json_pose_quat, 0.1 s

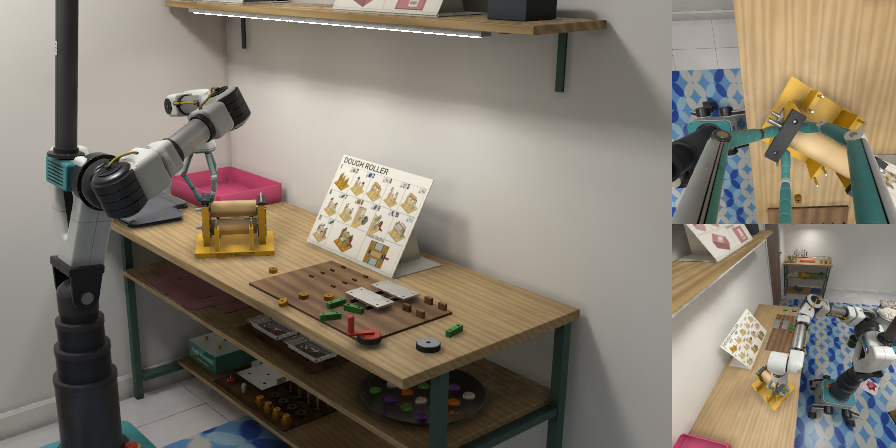R 516 242 967, 1 0 -100, 85 -53 1, 38, tips 0 -15 199, 25 18 200, -25 18 200. Base. Camera -722 -2022 1663, 58 76 -29, 79 -61 -1
{"arm": {"position": [0.516, 0.242, 0.967], "rotation": [0.002, 0.874, 0.487, 0.002], "gripper": 0.038, "thumb": [0.000, -0.015, 0.199], "index": [0.025, 0.018, 0.200], "middle": [-0.025, 0.018, 0.200]}, "base": [0.000, 0.000, 0.000]}

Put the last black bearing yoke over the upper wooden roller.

{"arm": {"position": [0.516, 0.242, 0.955], "gripper": 0.023, "thumb": [0.000, -0.008, 0.197], "index": [0.025, 0.014, 0.200], "middle": [-0.025, 0.014, 0.200]}}
